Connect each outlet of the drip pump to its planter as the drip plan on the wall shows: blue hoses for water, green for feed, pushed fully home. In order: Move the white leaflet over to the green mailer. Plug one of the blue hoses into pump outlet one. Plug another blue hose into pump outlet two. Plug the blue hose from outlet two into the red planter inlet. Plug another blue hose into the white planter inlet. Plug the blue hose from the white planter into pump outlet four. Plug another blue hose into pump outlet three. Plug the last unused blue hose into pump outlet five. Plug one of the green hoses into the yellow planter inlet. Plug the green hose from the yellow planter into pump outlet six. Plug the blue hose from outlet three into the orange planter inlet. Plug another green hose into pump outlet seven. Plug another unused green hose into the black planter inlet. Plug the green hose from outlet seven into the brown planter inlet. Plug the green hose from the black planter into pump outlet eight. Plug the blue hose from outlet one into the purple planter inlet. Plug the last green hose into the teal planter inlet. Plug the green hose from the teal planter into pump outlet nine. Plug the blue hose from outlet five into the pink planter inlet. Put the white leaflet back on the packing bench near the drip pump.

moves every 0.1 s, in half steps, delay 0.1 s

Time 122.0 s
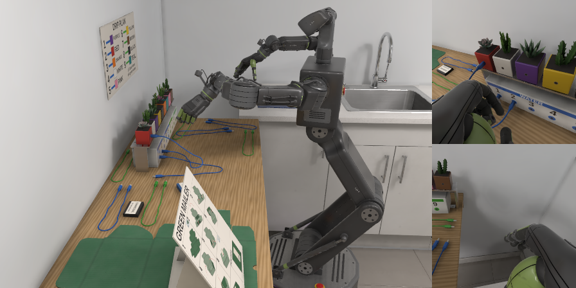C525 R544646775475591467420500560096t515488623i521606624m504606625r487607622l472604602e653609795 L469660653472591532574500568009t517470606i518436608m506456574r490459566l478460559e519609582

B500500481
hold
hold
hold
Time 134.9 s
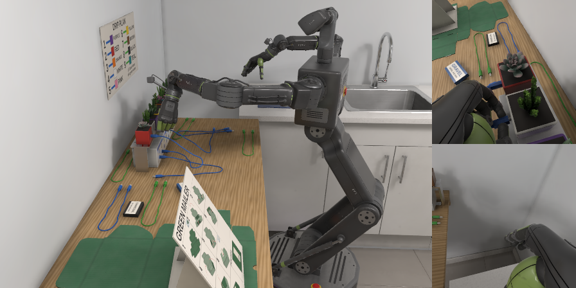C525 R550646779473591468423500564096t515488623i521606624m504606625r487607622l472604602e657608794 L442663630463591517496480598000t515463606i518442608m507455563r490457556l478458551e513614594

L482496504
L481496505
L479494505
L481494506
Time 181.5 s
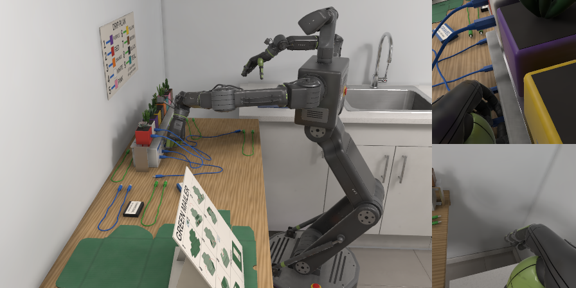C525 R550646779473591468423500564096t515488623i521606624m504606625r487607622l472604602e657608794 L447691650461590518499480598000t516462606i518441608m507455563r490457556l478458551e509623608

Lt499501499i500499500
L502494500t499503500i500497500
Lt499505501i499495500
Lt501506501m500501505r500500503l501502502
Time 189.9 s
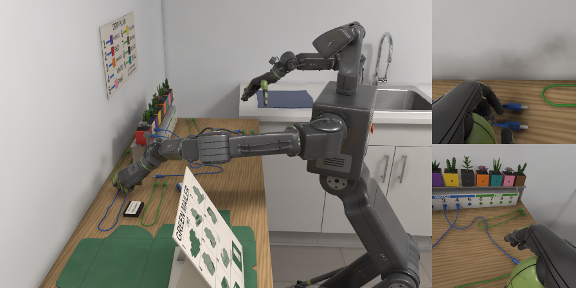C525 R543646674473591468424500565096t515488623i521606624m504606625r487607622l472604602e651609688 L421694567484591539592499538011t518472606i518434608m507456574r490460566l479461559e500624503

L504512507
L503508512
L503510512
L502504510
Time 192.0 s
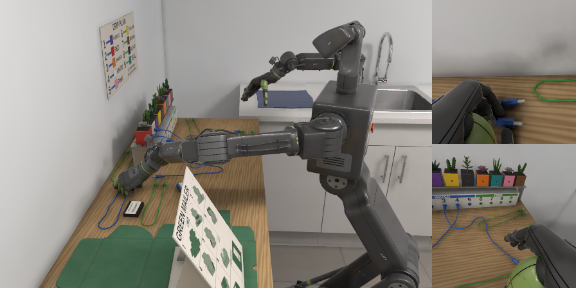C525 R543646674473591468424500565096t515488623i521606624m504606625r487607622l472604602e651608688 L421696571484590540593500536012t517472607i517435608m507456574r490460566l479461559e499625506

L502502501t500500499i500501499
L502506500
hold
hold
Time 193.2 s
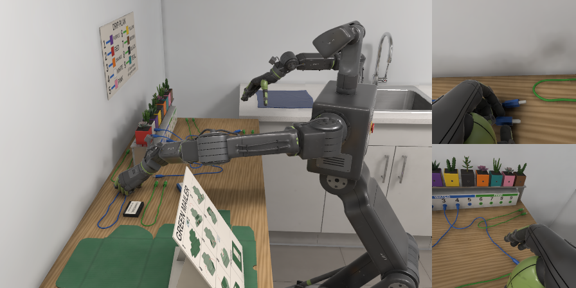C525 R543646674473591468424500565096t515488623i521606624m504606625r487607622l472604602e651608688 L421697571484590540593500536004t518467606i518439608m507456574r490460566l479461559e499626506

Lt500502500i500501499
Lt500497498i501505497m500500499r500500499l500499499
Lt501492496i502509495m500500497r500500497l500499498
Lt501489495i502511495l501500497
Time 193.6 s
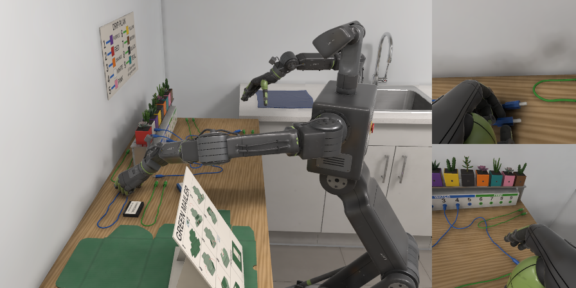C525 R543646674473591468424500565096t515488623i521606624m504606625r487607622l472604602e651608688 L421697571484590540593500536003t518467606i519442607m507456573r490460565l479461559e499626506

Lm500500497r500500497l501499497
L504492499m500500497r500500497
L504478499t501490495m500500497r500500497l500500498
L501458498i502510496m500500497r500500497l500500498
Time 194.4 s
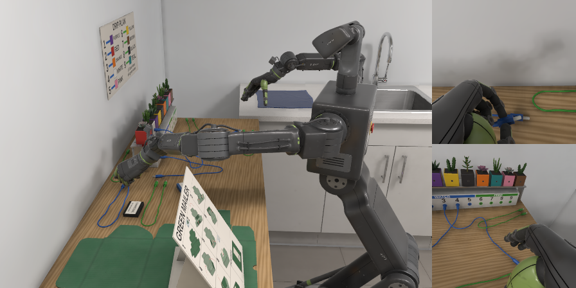C525 R543647674473591468424500565096t515488623i521606624m504606625r487607622l472604602e651609688 L422682571485590540594500534001t519466606i520444608m507456566r491460558l479460553e500616502

L506386501500506500500e509450486
L509390502500506500500i500510494m500499498r499499499l500499499e510454489
L511390504500506500500e509458494
L516390507500504500500e510456500
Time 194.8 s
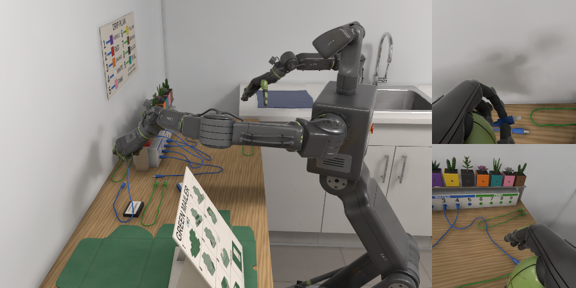C525 R543646674473591468424500565096t515488623i521606624m504606625r487607622l472604602e651609688 L423658572487590541595500530001t518466606i519444607m507456563r490459557l478459551e502606499

L521390510500504500500r500498499e511454504
L526392515e511454510
L531394518e511454514
L534396521e512458518
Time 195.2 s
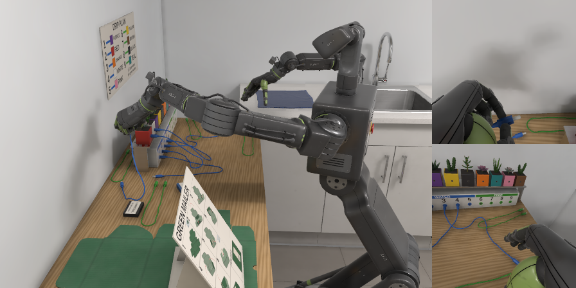C525 R543646674473591468424500565096t515488623i521606624m504606625r487607622l472604602e651609688 L428635575488590541596500528001t518466606i519444607m507455563r490457556l478458551e505596500

L533398519e515456521
L539398520e518454523
L547402518e519454520
L561412515
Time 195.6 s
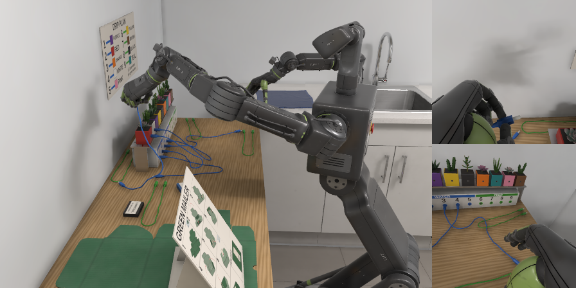C525 R543646674473591468424500565096t515488623i521606624m504606625r487607622l472604602e651609688 L435613580488590541596500528001t518465606i519444607m507455563r490457556l478458551e509586504

L575422511
L590438506
L599454504
L604468498e527470473
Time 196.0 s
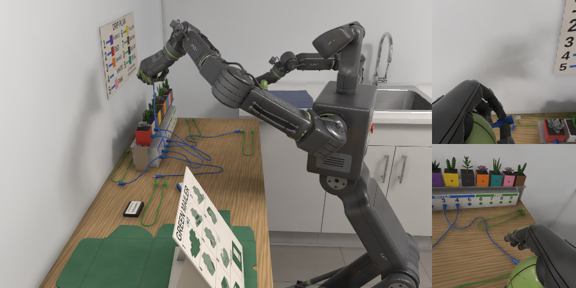C525 R543646674473591468424500565096t515488623i521606624m504606625r487607622l472604602e651609688 L453598582488590541596500528001t518465606i519444607m507455563r490457556l478458551e514578501

L607478494500502498500e528472469
L607492485500504498500e525480466
L609502481e522488462
L608512477500504498500e520494463
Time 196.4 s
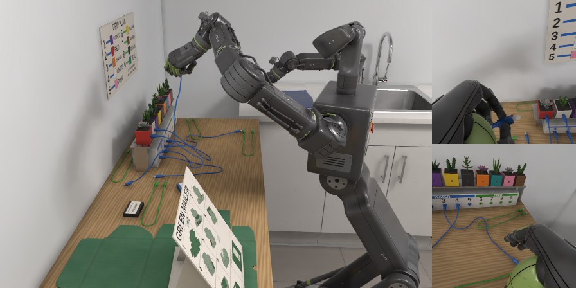C525 R543646674473591468424500565096t515488623i521606624m504606625r487607622l472604602e651608688 L476594581488590541596501527001t518465606i519444607m507455563r490457556l478458551e519573494

L605520474500506498500e520496463
L604526472500506498500e518498463
L604526472500506498500e519496467
L604526472500506498500e520494473
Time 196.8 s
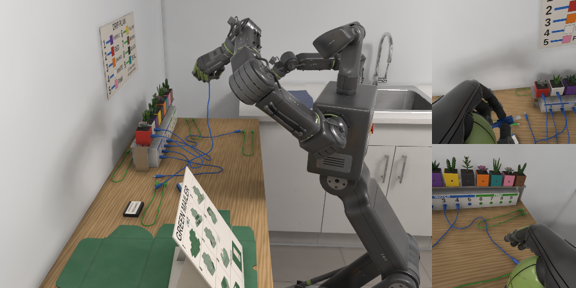C525 R543646674473591468424500565096t515488623i521606624m504606625r487607622l472604602e651608688 L499599576489590541597501523001t518466606i519444607m507455563r490457556l478458551e524572486

L602526472500506498500e521492477
L573518479500506498500
L530506489
hold
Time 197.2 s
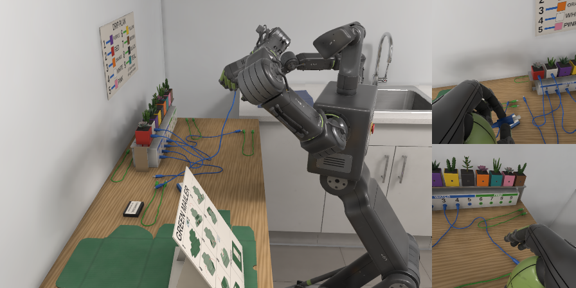C525 R544646674473591468424500565096t515488623i521606624m504606625r487607622l472604602e651608688 L517603571491590542598501520001t518466606i519444607m507455563r490457556l478458551e527571482

L498500499
hold
hold
hold
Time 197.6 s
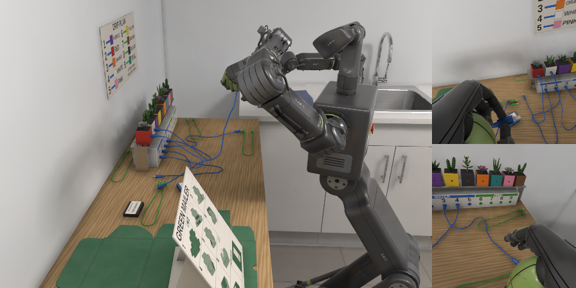C525 R543646674473591468424500565096t515488623i521606624m504606625r487607622l472604602e651608688 L516603571492591541598500519001t518466606i519444607m507455563r490457556l478458551e527571482

hold
Lt499490494 B502495500
B505488500
B508479500
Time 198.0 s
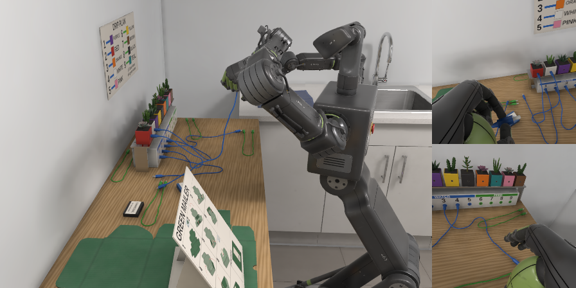C525 R543646675473591469424500565096t515488623i521606624m504606625r487607622l472604602e651608690 L516603572492590542598500519001t518466606i519444607m507455563r490457556l478458551e527571485

B510470501
B513462501
L504498509 B516455501
B518450500
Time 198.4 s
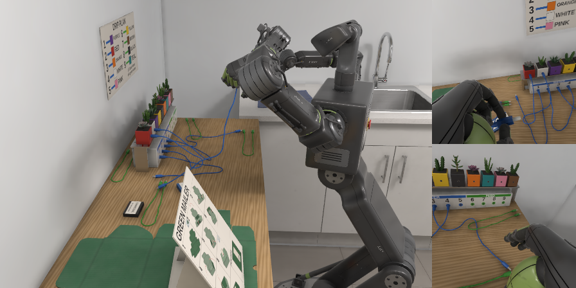C525 R545646690473591469424500565096t515488623i521606624m504606625r487607622l472604602e652609707 L518603587492591542598500519001t517466606i519444607m507455563r490457556l478458551e529571502

B520446501
B521443501
B522440501
B522440501
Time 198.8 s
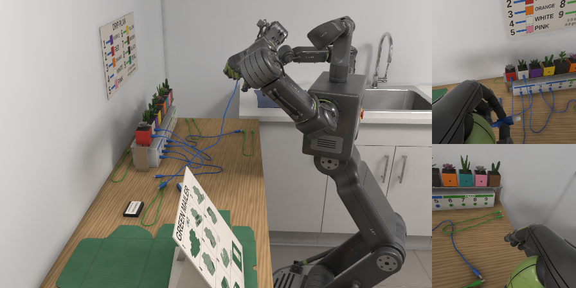C525 R546646715473591468423500564096t515488623i521606624m504606625r487607622l472604602e654608733 L520603612492591542598500520001t517466606i519444607m507455563r490457556l478458551e531571527

B521441501
B520443501
B519446501
B518451501
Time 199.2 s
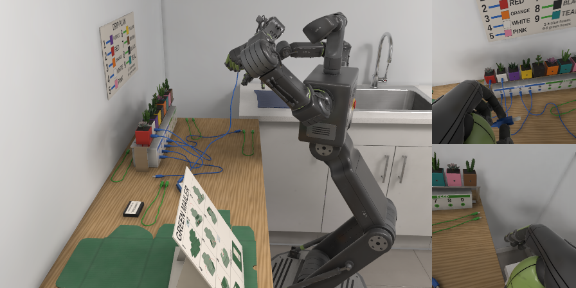C525 R548647743473591468423500564096t515488623i521606624m504606625r487607622l472604602e656608760 L522603640492591541598500520001t517466606i519444607m507455563r490457556l478458551e533571553

B516457501
B513464500
B510472500
B507481500
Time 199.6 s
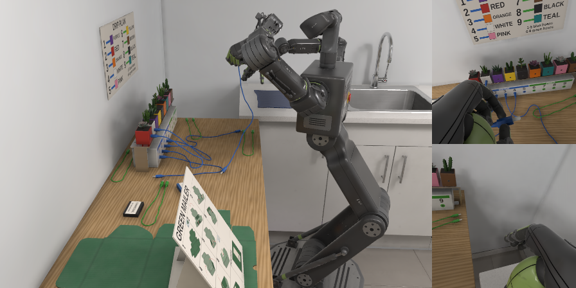C525 R549647762473591468423500564096t515488623i521606624m504606625r487607622l472604602e656608777 L523603659492591541598500520001t517466606i519444607m507455563r490457556l478458551e534572570

B504489500
hold
hold
hold
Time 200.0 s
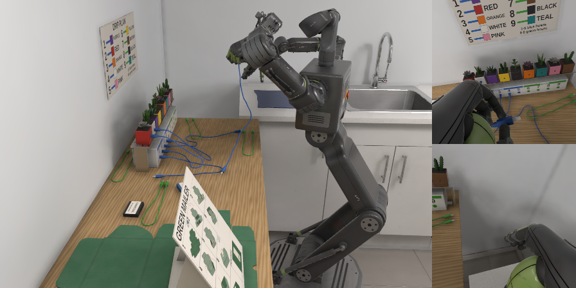C525 R549646765473591468423500564096t515488623i521606624m504606625r487607622l472604602e657608780 L523603662492591541598500520001t517466606i519444607m507455563r490457556l478458551e535572573

hold
hold
hold
hold
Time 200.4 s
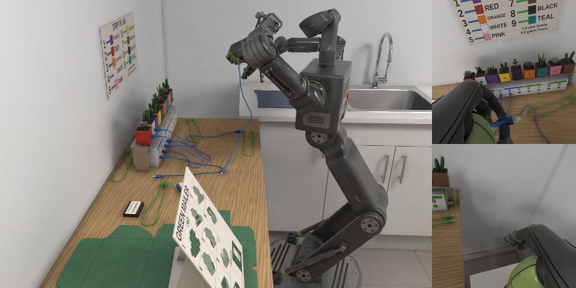C525 R549646765473591468423500564096t515488623i521606624m504606625r487607622l472604602e657608780 L523603662492591541598500520001t517466606i519444607m507455563r490457556l478458551e535571574

hold
hold
hold
hold
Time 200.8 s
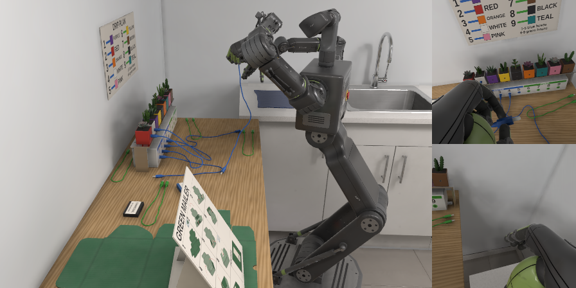C525 R549646765473591468423500564096t515488623i521606624m504606625r487607622l472604602e657608780 L523603662492591541598500520001t517466606i519444607m507455563r490457556l478458551e535571574

L488540501500492500500
L474580504500484500500
L468598503500482500500
L470596503500482500500e471516527
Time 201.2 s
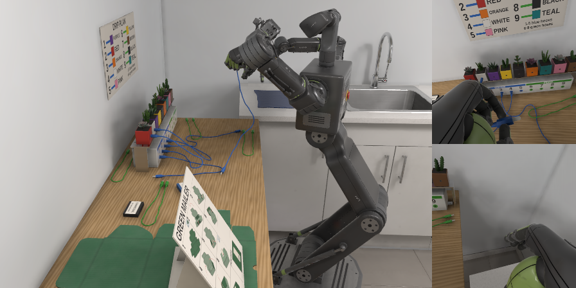C525 R550646765473591468423500564096t515488623i521606624m504606625r487607622l472604602e657608780 L520615663489591541596500527001t517466606i519444607m507455563r490457556l478458551e530574577

L472596502500482500500e471516533
L472596502500482500500e466520539
L472596502500482500500e463526544
L470594503500482500500e464530547
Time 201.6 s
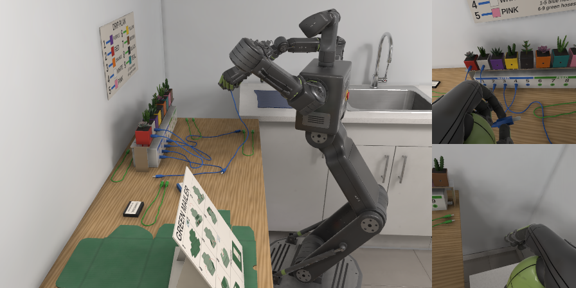C525 R549646765473591468423500564096t515488623i521606624m504606625r487607622l472604602e657608780 L513636664484591539592500540001t517466606i519444607m507455563r490457556l478458551e523578585

L466592504502480500500e464536549
L460590505504476499500e465542551
L451582509505468497500e467544551
L439574512507462494500e471546550
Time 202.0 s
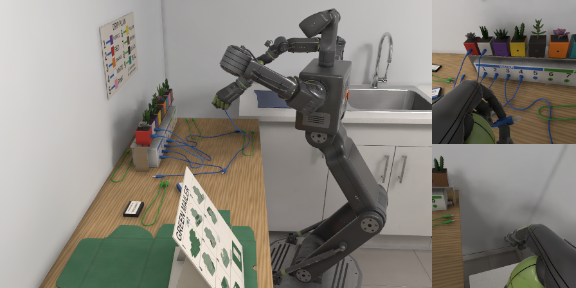C525 R549646765473591468423500564096t515488623i521606624m504606625r487607622l472604602e657608780 L504657666478590537584498555001t517466606i519444607m507455563r490457556l478458551e515587596

L431566514509456494500e472550546
L426562515511454493500e467580534
L424560516511454493500e465618525
L423562514511452493500e472630521
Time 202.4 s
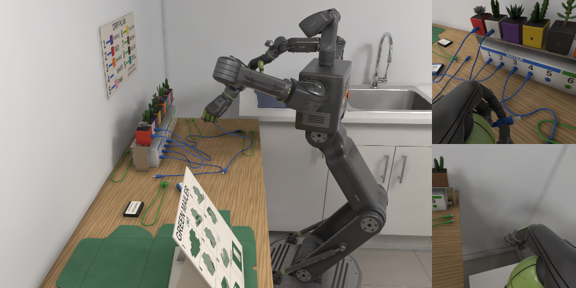C525 R549646766473591468423500564096t515488623i521606624m504606625r487607622l472604602e657608780 L489672670471589534561490579001t517466606i519444607m507455563r490457556l478458551e508605604

L423562514511452493500e484618530
Re500500500 L425558513511456493500e494596538
L433548511507464496500e501562541
L438536506504472499500
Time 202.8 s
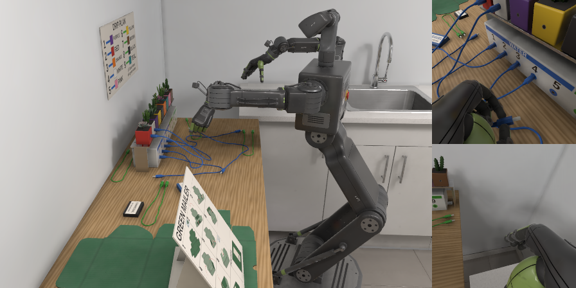C525 R549646765473591468423500564096t515488623i521606624m504606625r487607622l472604602e657609780 L472685673465589529530481594001t517466606i519444607m507455563r490457556l478458551e506625612

L440526506504480501500
L445520502502486501500
L467510499
hold
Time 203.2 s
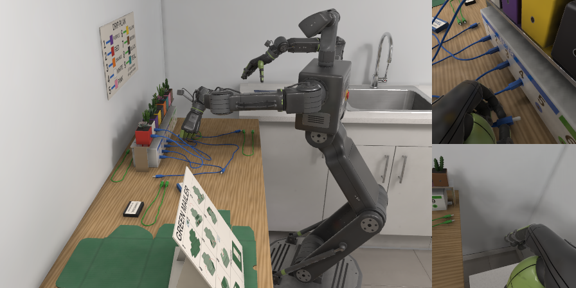C525 R549646765473591468423500564096t515488623i521606624m504606625r487607622l472604602e657609780 L459692675462589525516480597001t517466606i519444607m507455563r490457556l478458551e507629618

hold
hold
hold
hold
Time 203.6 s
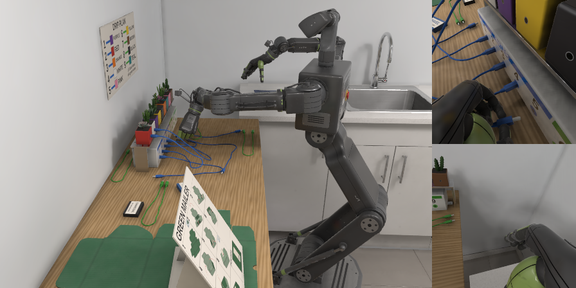C525 R549646765473591468423500564096t515488623i521606624m504606625r487607622l472604602e657609780 L459692675461589525517480597001t517466606i519444607m507455563r490457556l478458551e507629618

L494496501500486498500
L487492505501474496500
L486492509501472496500
L487494507499474496500
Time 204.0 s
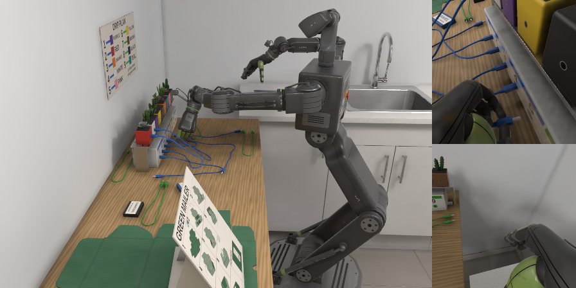C525 R549646765473591468423500564096t515488623i521606624m504606625r487607622l472604602e657609780 L456691676460590520502479598001t517466606i519444607m507455563r490457556l478458551e509630625

L493496504499482496500
hold
hold
hold
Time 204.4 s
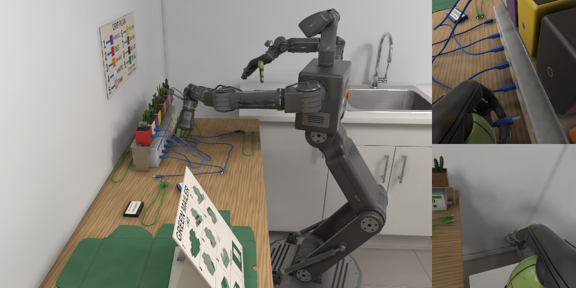C525 R549646765473591468423500564096t515488623i521606624m504606625r487607622l472604602e657609780 L455691677460590516494480598001t517466606i519444607m507455563r490457556l478458551e510630630

hold
hold
L497500497
L495502495
L493500496
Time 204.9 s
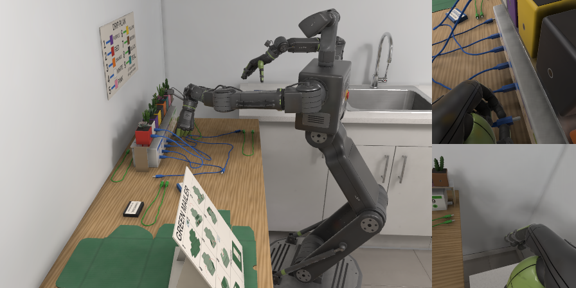C525 R549646765473591468423500564096t515488623i521606624m504606625r487607622l472604602e657609780 L455691676460590516494480598001t517466606i519444607m507455563r490457556l478458551e510631630

L491496498
L494490499
L498488500
L498496499
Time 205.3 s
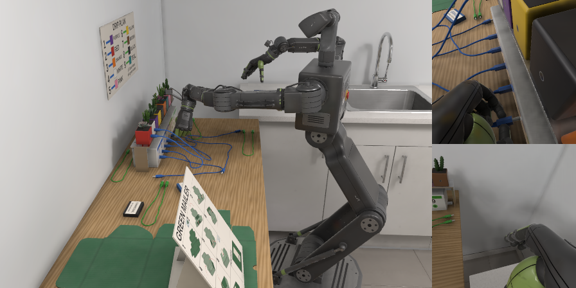C525 R549646765473591468423500564096t515488623i521606624m504606625r487607622l472604602e657609780 L453690676461591516494480598001t516465606i519444607m507455563r490457556l478458551e511630631

L497508495
L495506495500498502500
L493496497
L494494499500498500500t503490495
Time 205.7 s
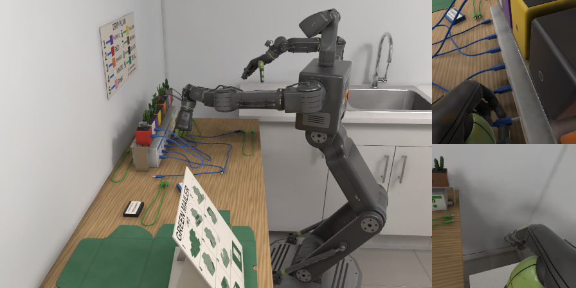C525 R549646765473591468423500564096t515488623i521606624m504606625r487607622l472604602e657608780 L453691676460590516493480598001t515465606i519443607m507455563r490457556l478458551e511631632

hold
hold
hold
L507498494
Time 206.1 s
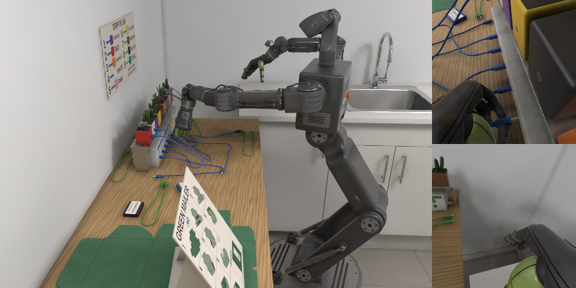C525 R550646765473591468423500564096t515488623i521606624m504606625r487607622l472604602e657608780 L453691677460590515493480598001t515465606i519443607m507455563r490457556l478458551e511631632

L517498494
L516498496500502500500
hold
hold
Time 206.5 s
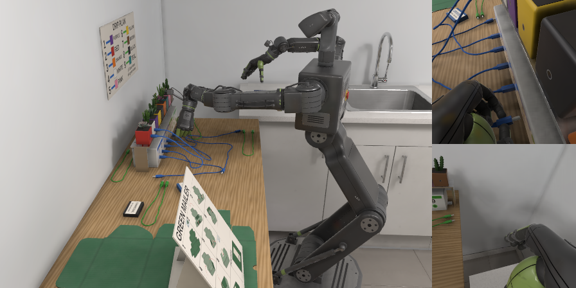C525 R549646765473591468423500564096t515488623i521606624m504606625r487607622l472604602e657609780 L455691676460590516493480598001t517465606i519444607m507455563r490457556l478458551e510631630

hold
L500494498501502504500
L496490499502504510500e495490497
L494492499
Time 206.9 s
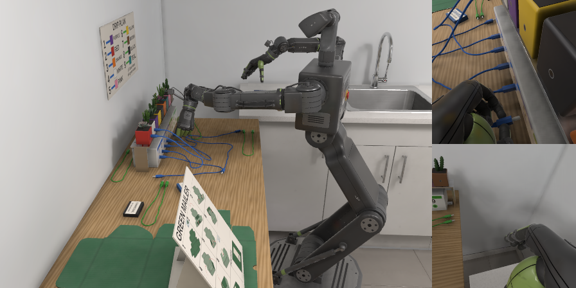C525 R549646765473591468423500564096t515488623i521606624m504606625r487607622l472604602e657609780 L455690677458589516495480598001t517465606i519444607m507455563r490457556l478458551e510630629

L493496497
L493504497
L497508497
L500498498
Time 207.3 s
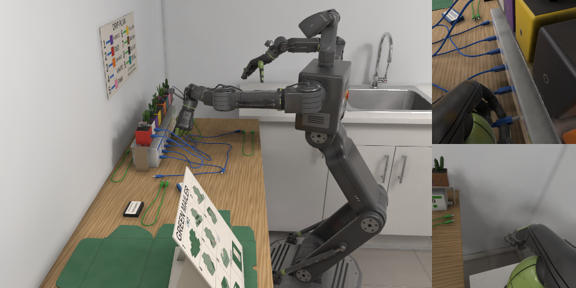C525 R549646765473591468423500564096t515488623i521606624m504606625r487607622l472604602e657609780 L453690677457588517496479598001t517465606i519444607m507455563r490457556l478458551e510630629

L498488499
L496492499500498500500
L493500497
hold
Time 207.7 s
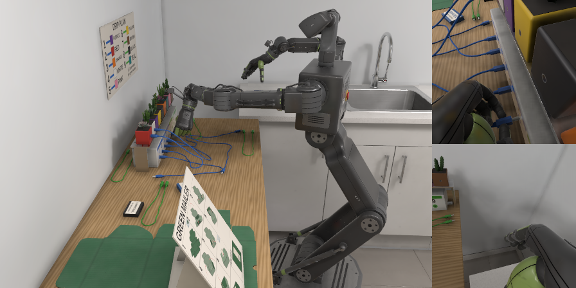C525 R549646765473591468423500564096t515488623i521606624m504606625r487607622l472604602e657609780 L453690677457589517495479598001t517465606i519444607m507455563r490457556l478458551e510630630

hold
hold
L507500494
L517498494
